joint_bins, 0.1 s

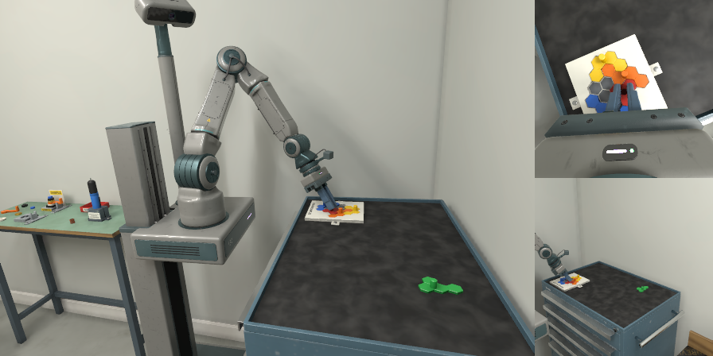R joints -77 30 -59 138 -129 -3 -3, 465 101 31, 49 -19 -85, -36 -93 0, 11. Torso joints 585. Base. Camera 514 -874 410, -24 93 -27, 97 23 -7

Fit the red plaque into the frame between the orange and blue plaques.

130 128 130 128 128 129 128 0 128 128 128 128
